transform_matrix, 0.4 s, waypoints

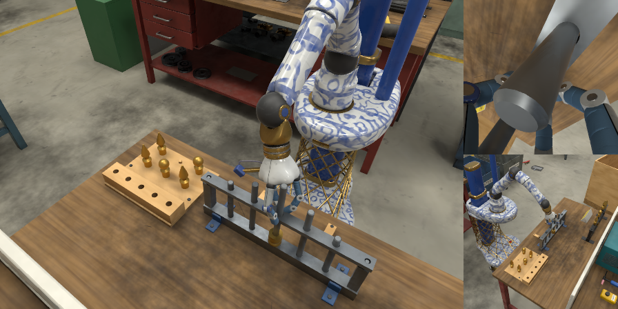R 620 70 137, 25 31 -92, -97 12 -22, 20, tips 0 -33 147, 6 8 143, -5 8 142. Base. Camera 1081 213 777, -61 -38 -69, -53 85 0
matrix: -0.044 -0.968 0.246 0.620 -0.944 0.120 0.306 0.070 -0.326 -0.219 -0.920 0.137; gripper: 0.020; thumb: 0.000 -0.033 0.147; index: 0.006 0.008 0.143; middle: -0.005 0.008 0.142
base: 0.000 0.000 0.000

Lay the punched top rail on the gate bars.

matrix: -0.044 -0.968 0.247 0.619 -0.948 0.119 0.297 0.069 -0.316 -0.220 -0.923 0.132; gripper: 0.005; thumb: 0.000 -0.007 0.136; index: -0.009 -0.007 0.129; middle: 0.009 -0.006 0.130
